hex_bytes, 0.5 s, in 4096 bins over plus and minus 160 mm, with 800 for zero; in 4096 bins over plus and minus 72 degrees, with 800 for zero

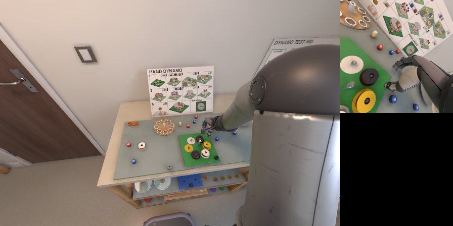R 195 484 371, -1 100 0, -6 0 100, 41, tips 12 13 105, 20 67 105, 5 67 106, -8 34 55. Base. Camera 544, 0 69 72, 100 0 0

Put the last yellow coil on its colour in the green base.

5719C98DD8027F781F7B9800800800800800800800800800800800800800800800
